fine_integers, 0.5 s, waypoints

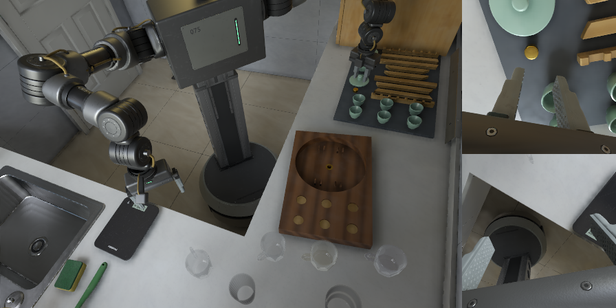R 549 -343 297, 0 0 -100, 0 -100 0, 110. L 221 564 104, 0 0 -100, 93 35 0, 34. Base. Camera 1067 -204 1010, -62 10 -78, 35 92 -16
54878,-34327,29709,-31408,1,-1,11000,22094,56423,10389,17831,25841,-8,3391,0,0,0

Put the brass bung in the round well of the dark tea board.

54956,-34321,29658,-31414,0,4,11000,20457,56436,9773,17872,25809,-46,3391,-2,0,0
